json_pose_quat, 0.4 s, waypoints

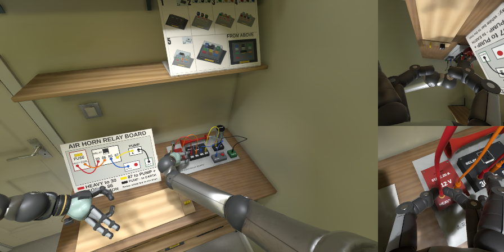R 727 -39 70, 73 -21 -65, -25 -97 4, 4, tips 0 -12 144, 23 78 145, 0 10 146, -23 78 145. L 445 221 188, 20 -72 -66, 97 26 1, 21, tips 0 21 129, 23 -103 129, 0 -18 130, -23 -102 129. Base. Camera 137 -13 792, 75 -14 -64, -18 -98 0
{"right": {"position": [0.727, -0.039, 0.070], "rotation": [0.070, 0.903, -0.107, 0.410], "gripper": 0.004, "thumb": [0.000, -0.012, 0.144], "index": [0.023, 0.078, 0.145], "middle": [0.000, 0.010, 0.146], "ring": [-0.023, 0.078, 0.145]}, "left": {"position": [0.445, 0.221, 0.188], "rotation": [0.328, 0.555, 0.723, -0.248], "gripper": 0.021, "thumb": [0.000, 0.021, 0.129], "index": [0.023, -0.103, 0.129], "middle": [0.000, -0.018, 0.130], "ring": [-0.023, -0.102, 0.129]}, "base": [0.000, 0.000, 0.000]}

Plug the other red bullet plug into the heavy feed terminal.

{"right": {"position": [0.724, -0.041, 0.058], "rotation": [0.071, 0.905, -0.106, 0.406], "gripper": 0.000, "thumb": [0.000, 0.007, 0.135], "middle": [0.000, -0.021, 0.128]}, "left": {"position": [0.446, 0.221, 0.188], "rotation": [0.333, 0.556, 0.719, -0.251], "thumb": [0.000, 0.020, 0.129], "index": [0.023, -0.102, 0.130], "ring": [-0.023, -0.103, 0.129]}, "base": [0.000, 0.000, -0.001]}
